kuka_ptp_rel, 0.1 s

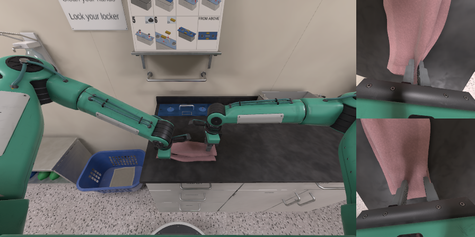R joints 98 40 -108 116 89 -75 -14, 502 -149 31, 1 1 -100, 100 0 1, 34. L joints 108 22 -120 125 76 -65 15, 461 54 29, 25 0 -97, -97 1 -25, 8. Torso joints 588. Base. Head 0 41. Camera 139 0 537, 75 0 -66, 0 -100 0

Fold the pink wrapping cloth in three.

R: PTP_REL {A1 -0.06, A2 0.01, A3 -0.03, A4 0.03, A5 -0.08, A6 0.04, A7 0.03}
L: GRIP(6.1)
